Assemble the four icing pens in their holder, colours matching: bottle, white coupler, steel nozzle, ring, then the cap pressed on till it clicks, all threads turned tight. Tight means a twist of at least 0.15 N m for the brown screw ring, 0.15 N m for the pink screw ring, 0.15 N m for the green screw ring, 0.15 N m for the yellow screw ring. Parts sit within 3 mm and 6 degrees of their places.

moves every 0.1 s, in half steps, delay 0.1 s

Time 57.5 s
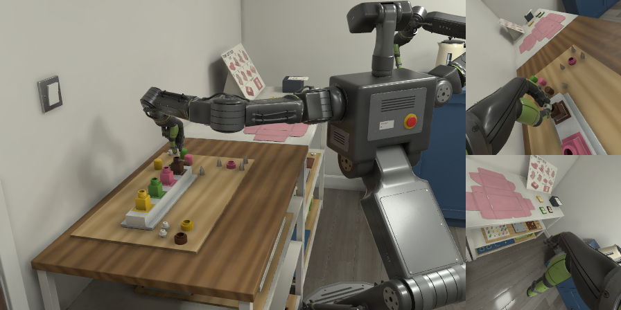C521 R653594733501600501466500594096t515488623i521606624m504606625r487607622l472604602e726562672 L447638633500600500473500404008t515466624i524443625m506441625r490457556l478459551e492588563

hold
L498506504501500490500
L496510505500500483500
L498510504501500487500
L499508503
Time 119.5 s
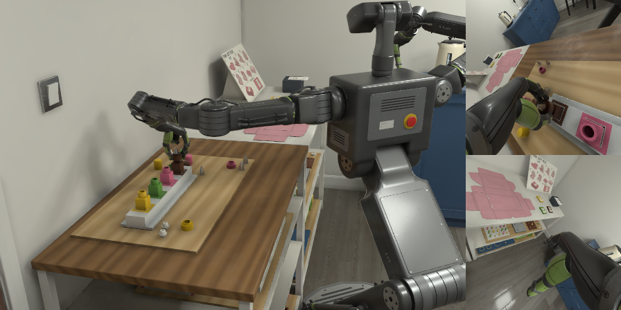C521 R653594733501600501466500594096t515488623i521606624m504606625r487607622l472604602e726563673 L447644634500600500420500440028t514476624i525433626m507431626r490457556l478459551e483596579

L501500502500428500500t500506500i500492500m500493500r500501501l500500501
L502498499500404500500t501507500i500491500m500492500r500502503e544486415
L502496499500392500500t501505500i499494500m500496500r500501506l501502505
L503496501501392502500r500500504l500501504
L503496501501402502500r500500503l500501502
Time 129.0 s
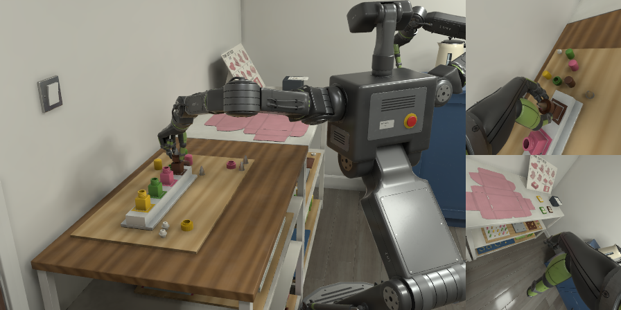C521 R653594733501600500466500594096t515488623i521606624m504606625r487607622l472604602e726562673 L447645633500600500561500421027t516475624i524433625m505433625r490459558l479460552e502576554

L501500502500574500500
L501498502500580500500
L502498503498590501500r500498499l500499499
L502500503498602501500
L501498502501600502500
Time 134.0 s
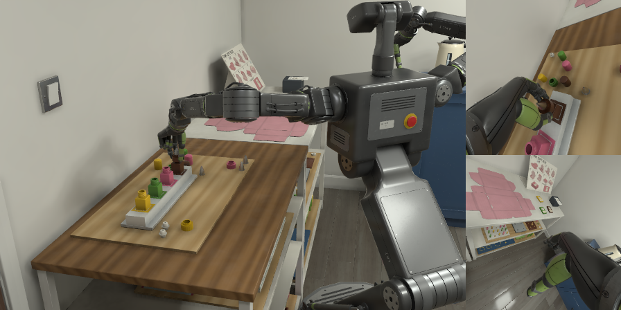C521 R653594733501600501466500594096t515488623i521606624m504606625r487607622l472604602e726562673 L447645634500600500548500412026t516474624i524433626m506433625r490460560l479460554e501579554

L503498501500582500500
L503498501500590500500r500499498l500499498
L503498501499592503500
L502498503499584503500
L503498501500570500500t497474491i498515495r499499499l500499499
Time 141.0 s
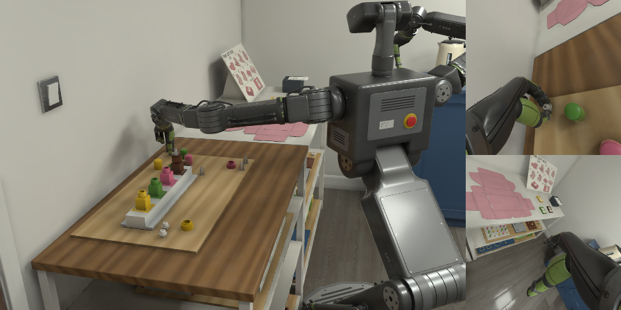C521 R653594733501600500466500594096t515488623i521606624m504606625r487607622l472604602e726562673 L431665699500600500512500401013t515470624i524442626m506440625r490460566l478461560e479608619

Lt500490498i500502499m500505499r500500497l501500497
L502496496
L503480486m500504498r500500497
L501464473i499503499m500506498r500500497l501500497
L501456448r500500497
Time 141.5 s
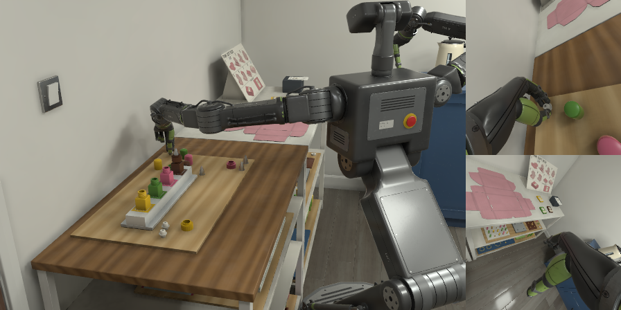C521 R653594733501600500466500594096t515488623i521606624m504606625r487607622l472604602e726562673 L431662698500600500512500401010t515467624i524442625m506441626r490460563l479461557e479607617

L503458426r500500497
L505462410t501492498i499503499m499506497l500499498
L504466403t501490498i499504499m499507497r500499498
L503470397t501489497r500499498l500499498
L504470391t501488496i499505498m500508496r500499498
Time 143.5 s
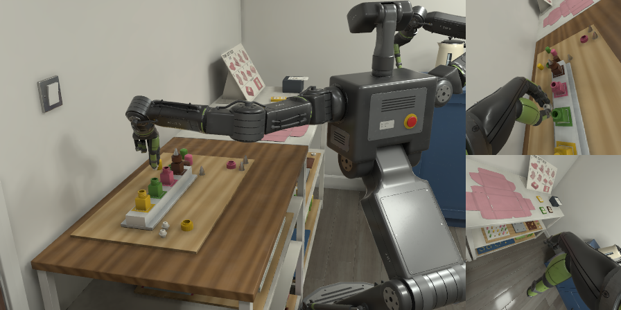C521 R653594733501600501466500594096t515488623i521606624m504606625r487607622l472604602e726562673 L435634591500600501512501401008t515466625i524443625m506442626r490457556l478458551e505590548

L499514496
L499512503
L501508504
L502504503
L502504503
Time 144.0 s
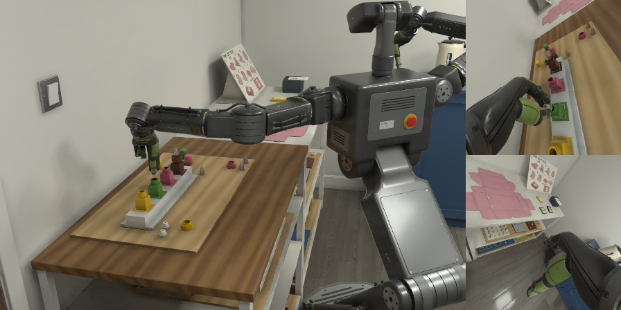C521 R653594733501600501466500594096t515488623i521606624m504606625r487607622l472604602e726562673 L435637590500600500512500401008t515466625i524443625m506442626r490457556l478458551e505591547

hold
L501500502
hold
hold
hold
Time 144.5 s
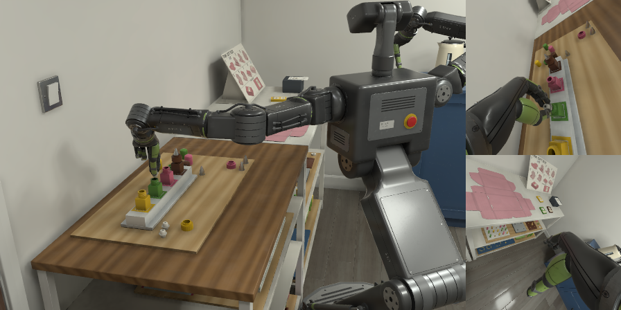C521 R653594733501600501466500594096t515488623i521606624m504606625r487607622l472604602e726562673 L435638589500600500512500401008t515466625i524443625m506442626r490457556l478458551e505591547

Lt501488496i499503500m499510495
L501498504
L500498507t501490497
Lt500492498i499503499m500508496
hold
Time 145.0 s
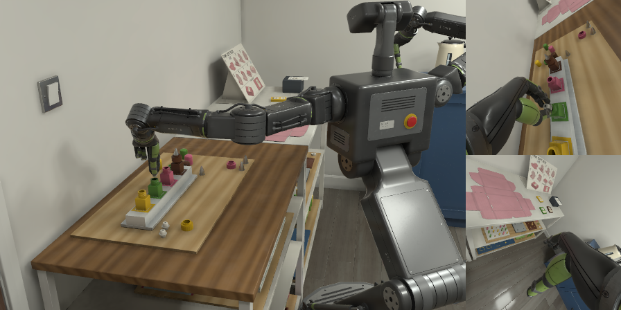C521 R653594733501600501466500594096t515488623i521606624m504606625r487607622l472604602e726562673 L435638590500600500512500401008t516466625i524443626m505442626r490457556l478458551e505591547

hold
L501502504501500502500l500501501
L499504506503500501500
L497504507504500499500
L496506505504500499500
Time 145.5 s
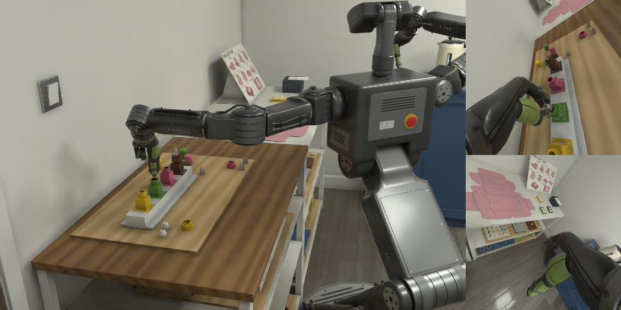C521 R653594733501600501466500594096t515488623i521606624m504606625r487607622l472604602e726562673 L434639590500600502512502401009t516466625i524443625m506442626r490457556l478459551e505592547

L498506504
L501506504
L502506503
L502508503
L501508502
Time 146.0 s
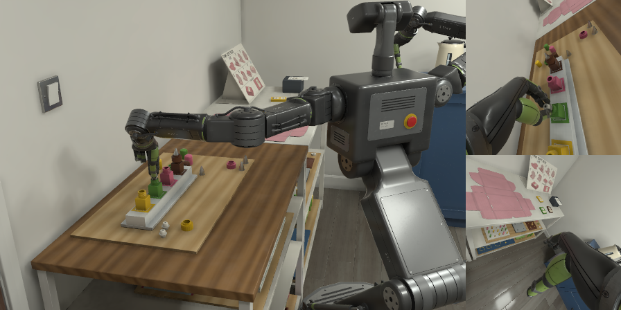C521 R653594733501600501466500594096t515488623i521606624m504606625r487607622l472604602e726562673 L434641591500600504512503401009t516467625i524443625m506442626r490457556l478459551e505593548

L499506503
L499504503
L502502503t499491497i500502499
hold
hold
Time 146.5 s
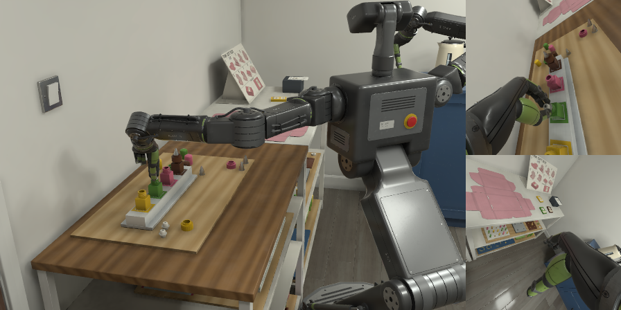C521 R653594733501600501466500594096t515488623i521606624m504606625r487607622l472604602e726562673 L434643591500600504512504401009t516466625i524443625m506442626r490457556l478459551e505594548

hold
Lt499494498m500506497
L501496502t500498499i500501500m500502499
Lt500501500i500499500m500499500
L499492503t500503500i500496500m500496500
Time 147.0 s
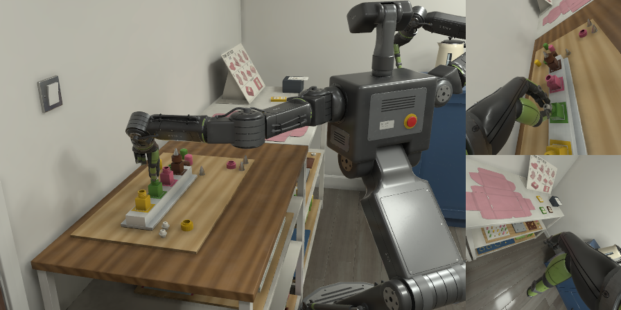C521 R653594733501600501466500594096t515488623i521606624m504606625r487607622l472604602e726562673 L434643591500600503512503401010t515467624i524443625m506442626r490457556l478459551e505594548

L503474505t500505500i500494500m500494500
L508456512t500509500i500489500m500489500r500502504l500500502
L525454529t500506500m500492500r500501504l501502505
L544462550500502500500t500503500r500502507l501501503
L556480566r500500504l500500502
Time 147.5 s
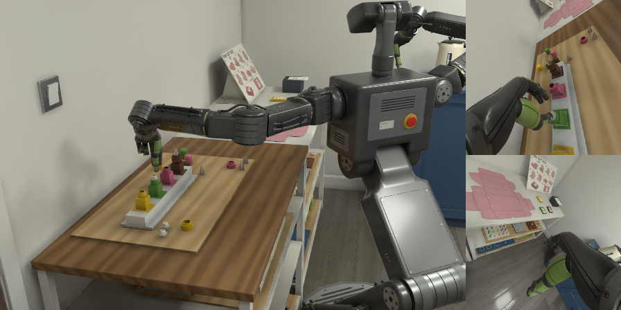C521 R653594733501600501466500594096t515488623i521606624m504606625r487607622l472604602e726562673 L437635595500600503511503401029t515476625i524432625m506431626r490458559l478460555e506591547

L564494577500502500500r500500503l500500502
L570506586500504500500r500500502
L574514588500504500500r500500502
L575520589499504498500l500500502
L576522591499504498500r500500502
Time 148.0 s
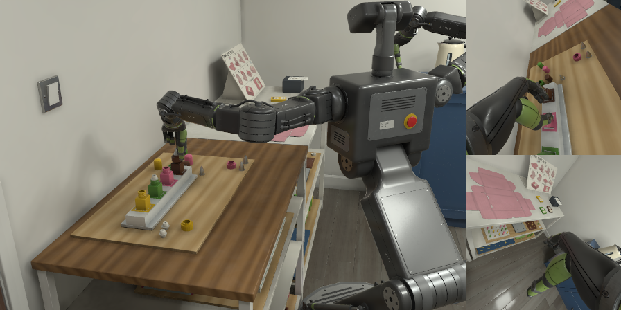C521 R653594733501600501466500594096t515488623i521606624m504606625r487607622l472604602e726562673 L455636616500600503509503400030t515476624i524431625m506431626r490459564l478460557e511589543

L580524593500506500500r500501501
L580522593500506500500r500501501l501500501
L577522593500504500500
L577524593500504500500
L577524593500506500500l500501501
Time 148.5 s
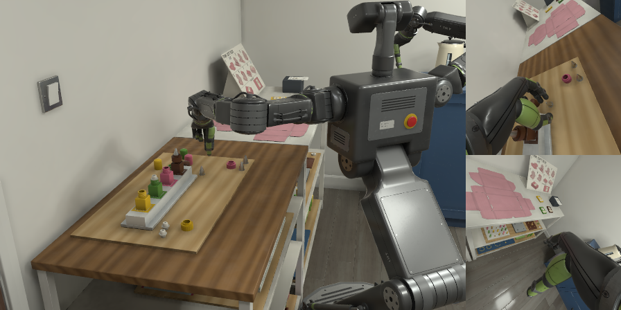C521 R653594733501600501466500594096t515488623i521606624m504606625r487607622l472604602e726562673 L476642641500600501504501400030t515476625i524431625m506431626r490460566l479460559e506585548

L577522593
L574522588500504500500
L571524584
L569524581499502498500
L561522572500502500500
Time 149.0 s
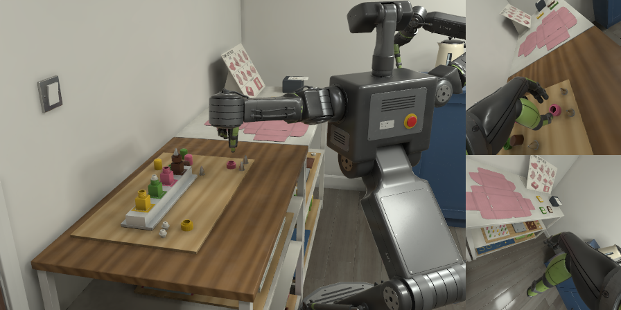C521 R653594733501600501466500594096t515488623i521606624m504606625r487607622l472604602e726562673 L496649665500600501500501400030t515476625i524431625m506431626r490460566l478461560e491586564

L546520554
L532516536500500500500
L515512519
L506510508
hold
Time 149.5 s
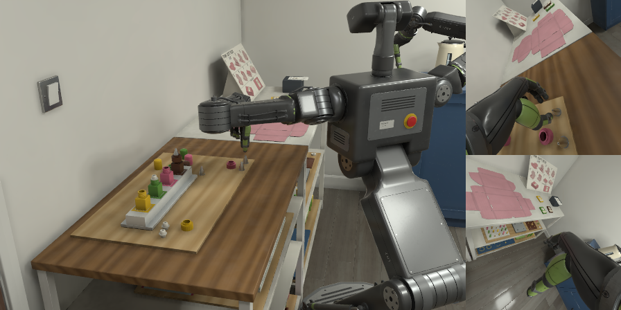C521 R653594733501600500466500594096t515488623i521606624m504606625r487607622l472604602e726562673 L505654676500600500499500400030t515476625i524431625m506431626r490460566l478461560e483595579

L500502500
hold
hold
hold
hold
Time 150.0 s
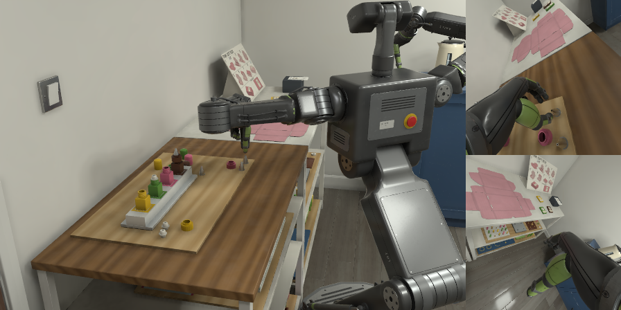C521 R653594733501600500466500594096t515488623i521606624m504606625r487607622l472604602e726562673 L505655676500600500499500400030t515476625i524431625m506431626r490460566l478461560e483595580

hold
L501500497
hold
hold
hold
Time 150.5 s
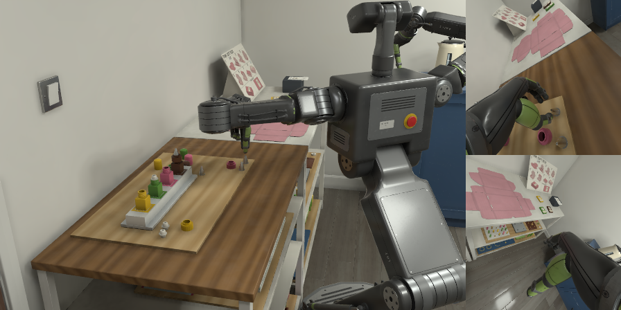C521 R653594733501600500466500594096t515488623i521606624m504606625r487607622l472604602e726562673 L505655676500600500499500400030t515476625i524431625m506431626r490460566l478461560e483595580

L499514496
L501528490
L500536493
L501538497
L500534500
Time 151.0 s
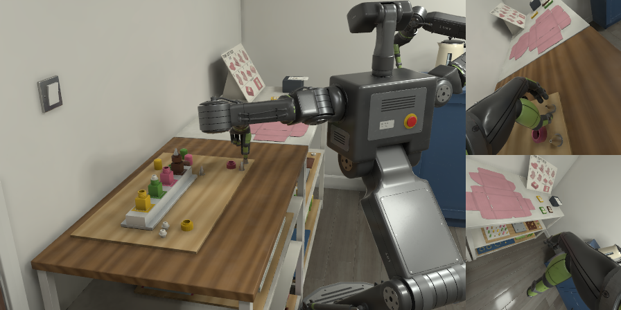C521 R653594733501600501466500594096t515488623i521606624m504606625r487607622l472604602e726562673 L505661674500600500499500400030t515476625i524431625m506431626r490460566l478461560e483595579

L502528499
L500520500
L501514502
hold
Lt500499500
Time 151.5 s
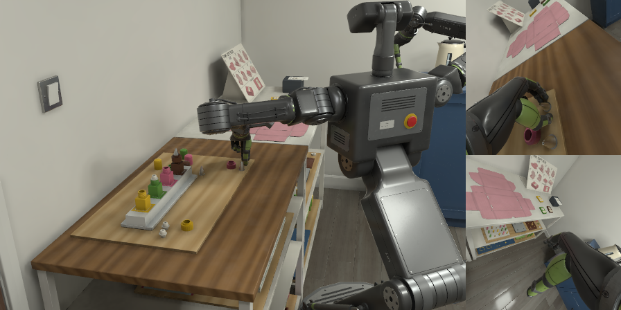C521 R653594733500600501466500594096t515488623i521606624m504606625r487607622l472604602e726562673 L505667674500600500499500400030t515476624i524431625m506431626r490460566l478461560e482596581

hold
Lt500498500m501500499
Lt500494500i500504501m501506500
L499502498i500504500m500505500
L498498501i500505500m500505500
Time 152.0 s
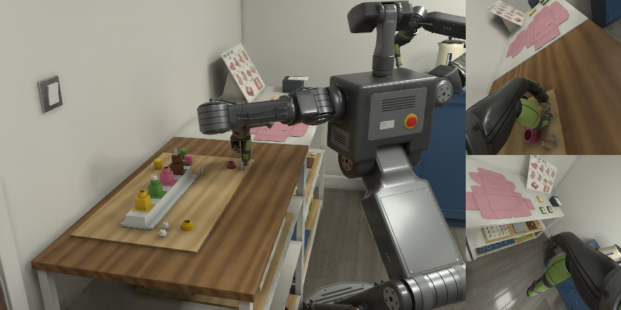C521 R653594733500600501466500594096t515488623i521606624m504606625r487607622l472604602e726562673 L505667674500600500499500400027t514475625i524433626m507434626r490460566l478461560e482596581

Lt501494500i500506500m500506500
Lt500495500
Lt500495500i500506500m500505500
Lt500494500i500506500m500506500
Lt500499500i500506500m500501500
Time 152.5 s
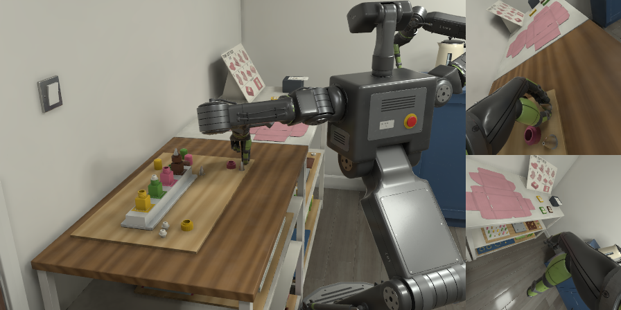C521 R653594733501600500466500594096t515488623i521606624m504606625r487607622l472604602e726562673 L505666674500600500499500400013t515469625i524441626m507440626r490460566l478461560e482596581

Lt500496499i499502500m500502499
Lt501491497i499503498m499504497r500500499l501500499
L499496498t501486496i498504498m499506497r500500497l501500497
L496478493t501489497i499504498m499505498
L489458488r500500497l501500497
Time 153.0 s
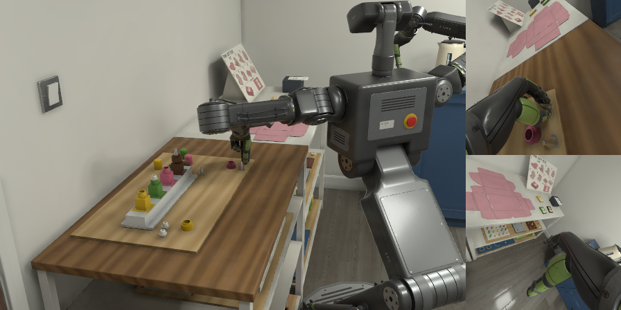C521 R653594733501600500466500594096t515488623i521606624m504606625r487607622l472604602e726562673 L505666674500600500499500400010t515467625i524442626m506442626r490460564l479461558e482596581

L474450469i499505498r500500497l501500497
L459452450r500500497
L446460438e542454430
L439466430r500500497l500500498e548460429
L434472424e552464431
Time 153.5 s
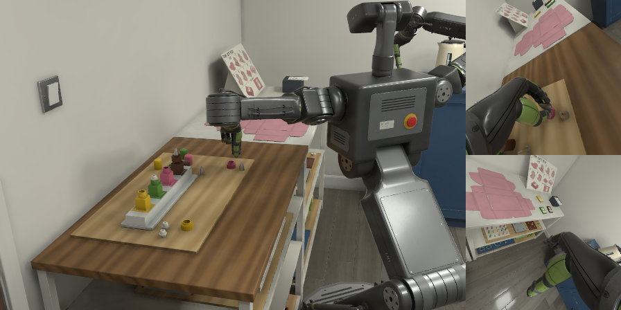C521 R653594733501600500466500594096t515488623i521606624m504606625r487607622l472604602e726563673 L495654662500600500499500400010t515467625i524442626m506442626r491460560l480461555e489586568

L432476420e552474438
L427476417r499499499l500499499e549490448
L426476415e547502449
L426476415e538514460
L426478415r500499499l500499499
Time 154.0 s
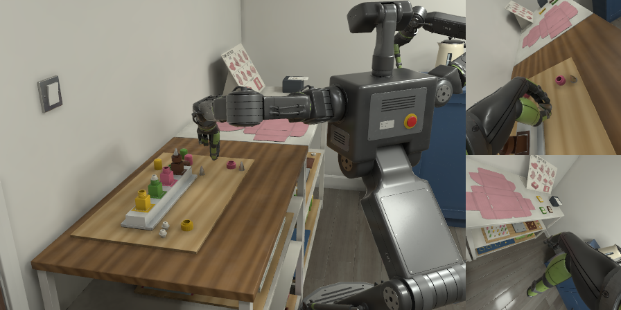C521 R653594733500600500466500594096t515488623i521606624m504606625r487607622l472604602e726563673 L476648639500600501499501400010t515467625i524442626m506442626r490460558l479460552e503581551

L426478415498502501500
L426476415
L426474415r500499499l500499499
L427474417t501490497m500505498
L428474418t501488497i499506498r500499499
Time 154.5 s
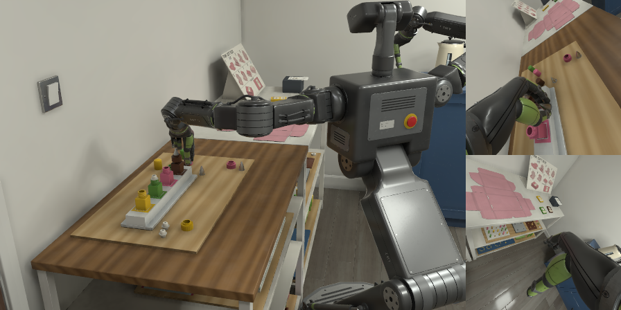C521 R653594733500600501466500594096t515488623i521606624m504606625r487607622l472604602e726562673 L456641616500600501499501400010t515467625i524442626m506442626r490458557l478459551e509586545

L430474422t501487496i499507498m500506497r500499499
L432476425
L438480433
L449486445
L463492460
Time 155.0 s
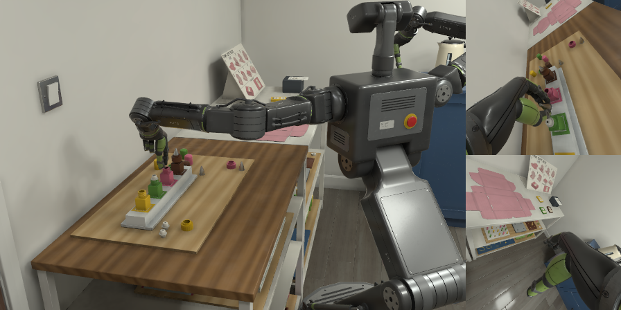C521 R653594733501600501466500594096t515488623i521606624m504606625r487607622l472604602e726562673 L438635595500600501498501400010t515467625i524442626m506442625r490457556l478458551e505588548

L480500477
L493506493
L498508501
L501508502
L501506502
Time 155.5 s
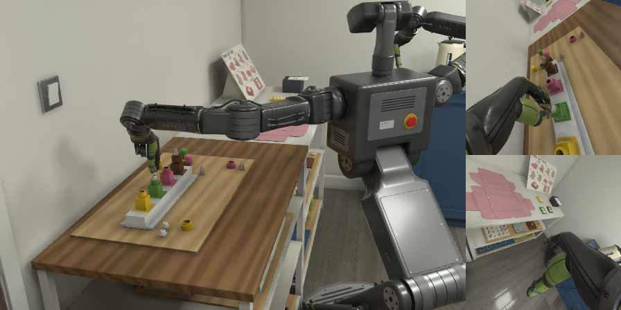C521 R653594733501600501466500594096t515488623i521606624m504606625r487607622l472604602e726562673 L434637590500600500498500400010t515467625i524442626m506442625r490457556l478458551e502589551

L501504502
hold
L501500504
hold
hold
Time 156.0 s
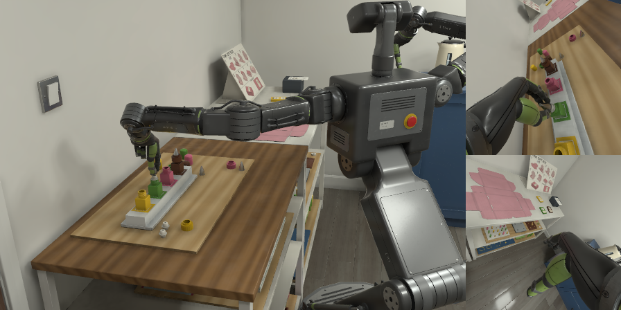C521 R653594733501600501466500594096t515488623i521606624m504606625r487607622l472604602e726562673 L434638590500600500498500400010t515467625i524442626m506442625r490457556l478458551e502590551

L501498502
hold
hold
hold
L502498503
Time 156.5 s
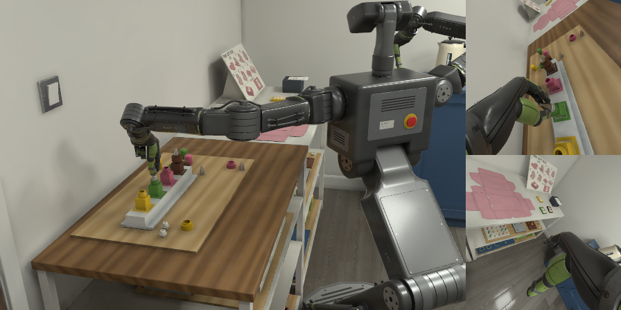C521 R653594733501600501466500594096t515488623i521606624m504606625r487607622l472604602e726562673 L434638590500600500499500400010t515467625i524442626m506442625r490457556l478458551e502590551

L503496505
hold
hold
hold
L501504504504500502500t501483494i497510496m500508497
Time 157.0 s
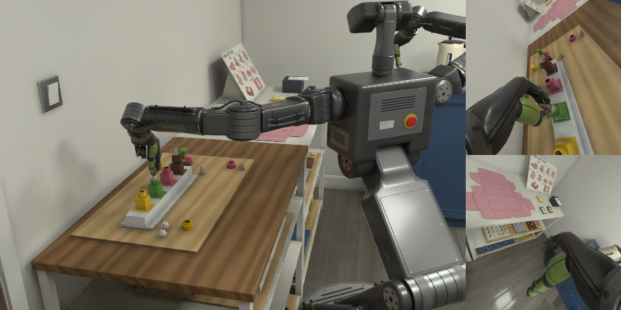C521 R653594733501600501466500594096t515488623i521606624m504606625r487607622l472604602e726562673 L434638590500600500499500400010t515467625i524442626m506442625r490457556l478458551e502590551

L502508506507500503500t501480493i497511495m500509496
L501508504506500501500
L501506504503500501500t503480493i498511496
L501506504m499510496
L502506503
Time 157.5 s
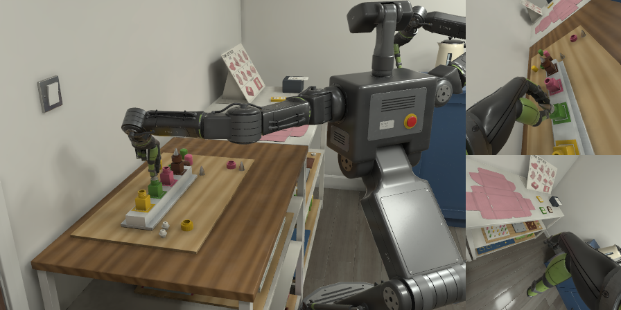C521 R653594733501600501466500594096t515488623i521606624m504606625r487607622l472604602e726562673 L434640591499600504499504400009t514466624i524442625m507442626r490457556l478458551e503592550

L502508503
L501514502
L499522503
L499528503
L499528503
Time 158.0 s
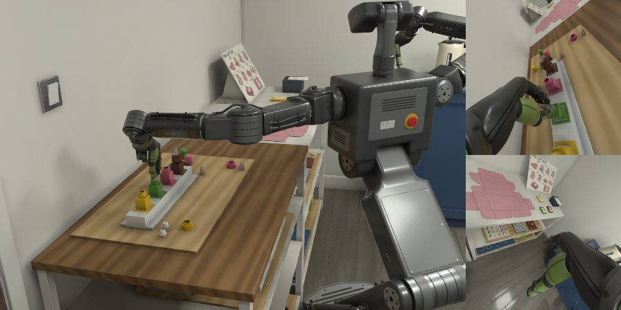C521 R654594733500600501466500594096t515488623i521606624m504606625r487607622l472604602e726562673 L434642591498600505499505400009t514467625i523443625m506443625r490457556l478458551e503592550

L498524501
L498522501
L500520500
L500514500
L498506501
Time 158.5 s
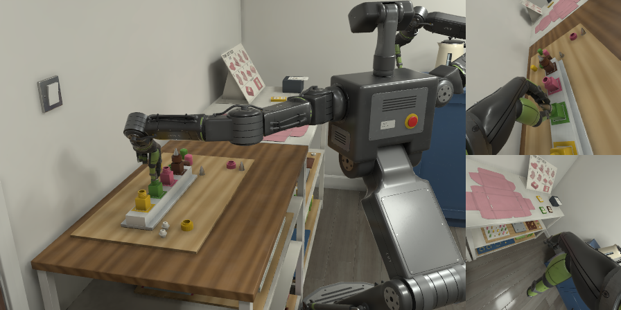C521 R654594733500600501466500594096t515488623i521606624m504606625r487607622l472604602e726562673 L434643591498600505499505400009t514468625i523444625m506444624r490457556l478458551e503593550

L498502501
L500498500
L500498500
L501498502
Lt503478492i498509496m500509495
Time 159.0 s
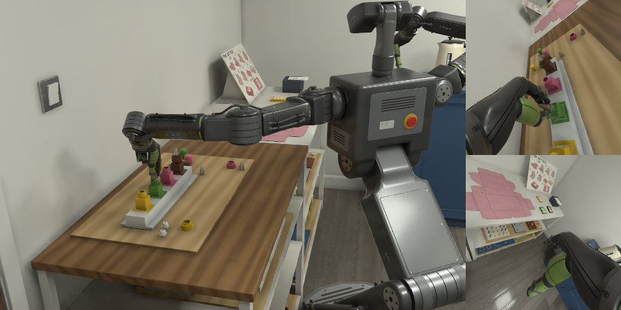C521 R653594733501600501466500594096t515488623i521606624m504606625r487607622l472604602e726562673 L434643591499600504499504400009t514467625i523443625m506443625r490457556l478458551e503593550

hold
Lt502484495i499507498m500507497
Lt500495499i500503499m500503499
L499496503t500502500i500499500m499499500
Lt500504500i499497500m499497500
